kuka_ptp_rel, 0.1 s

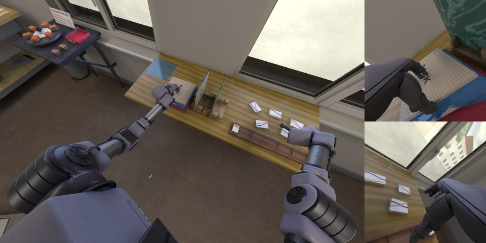R joints 70 3 8 137 33 -136, 806 -288 150, 24 -27 -93, 88 -34 32, 96, tips 15 -12 123, 26 105 124, 5 106 125, -16 106 122, -40 102 103. L joints 13 22 79 9 -47 18, 578 474 52, 17 5 -98, -94 -29 -18, 73, tips 15 -3 124, 25 -92 125, 5 -91 125, -11 -40 66, -27 -38 59. Torso joints 526. Base. Camera 204 42 797, 31 29 -91, 68 -73 0

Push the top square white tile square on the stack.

L: PTP_REL {A1 -0.09, A2 0.19, A3 0.24, A4 0.17, A5 -0.16, A6 0.03}
L: GRIP(65.7)
